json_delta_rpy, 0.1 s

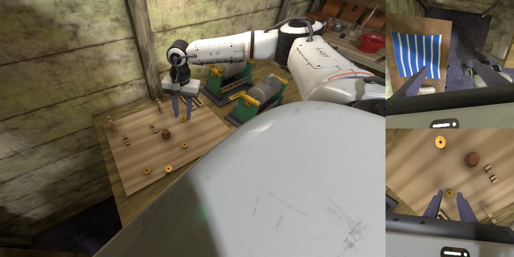R 483 -367 48, 0 0 -100, 86 51 0, 41. L 466 398 295, 0 0 -100, 0 -100 0, 128. Base. Head -46 50. Camera 123 -55 527, 45 -46 -77, -72 -70 0

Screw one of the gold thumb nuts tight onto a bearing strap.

{"right": {"position": {"x": 0.1, "y": 0.0, "z": -5.6}}}
